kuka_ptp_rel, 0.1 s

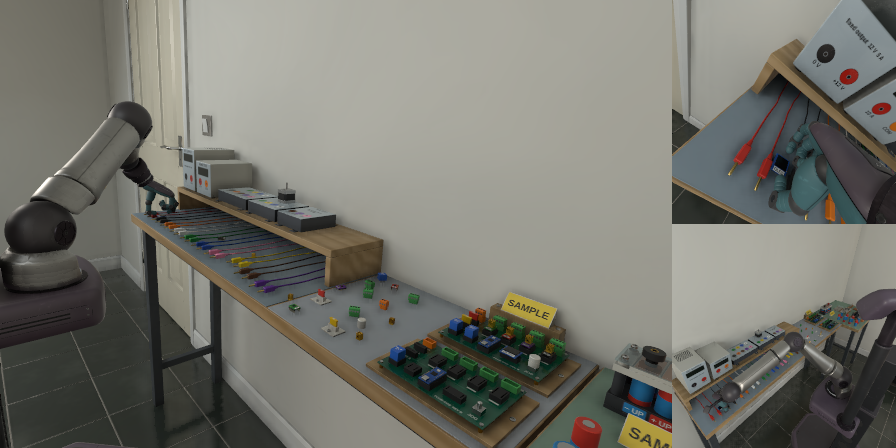R joints -37 53 41 69 -73 67 93, 459 508 10, -2 0 -100, 100 0 -2, 20, tips 17 22 107, 17 71 107, 6 43 74, -10 40 66, -21 39 60. Torso joints 537. Base. Camera -25 -961 375, 65 72 -24, 75 -66 6

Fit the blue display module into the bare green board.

PTP_REL {A1 0.08, A2 0.03, A3 -0.13, A4 0.37, A5 -0.12, A6 -0.29, A7 0.30}
GRIP(20.5)
